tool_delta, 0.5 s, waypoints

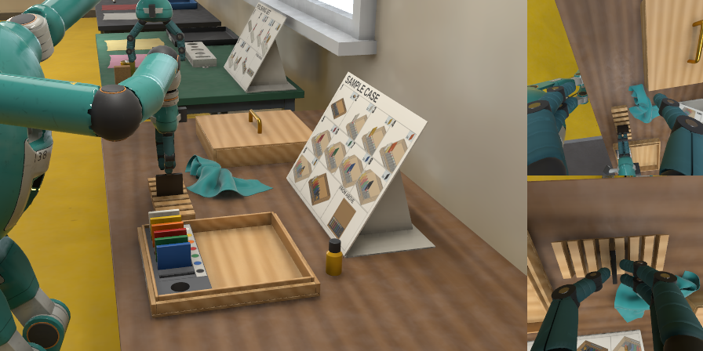R -212 542 1446, -1 100 6, -24 -7 97, 12, tips 0 -15 145, 12 14 147, -12 14 146. L -272 361 1760, 1 100 0, 100 -1 1, 110, tips 0 64 146, 12 -63 146, -12 -63 146. Base. Camera 638, 0 36 93, 100 0 0

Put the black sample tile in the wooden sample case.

R500499518500500500501t500500500i500500500m500500500 L500500500500500500501t500500500i500500500m500500500
